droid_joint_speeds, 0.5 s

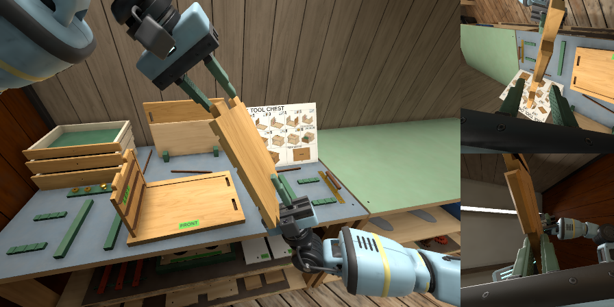R joints 70 41 -94 108 -115 -72 -80, 420 -73 310, 29 49 82, 3 85 -52, 12. L joints 121 31 -66 99 104 -82 -103, 456 35 480, 27 -55 -79, 5 83 -55, 39. Torso joints 489. Base. Head 2 36. Camera 138 3 589, 81 3 -59, 4 -100 0

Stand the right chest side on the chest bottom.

[0.01, 0.02, -0.01, 0.01, 0.00, 0.01, -0.02, 0.98, -0.02, -0.02, -0.02, -0.01, -0.02, 0.01, -0.01, 0.65, 0.001, 0.000, 0.000, 0.000, 0.00, 0.00]
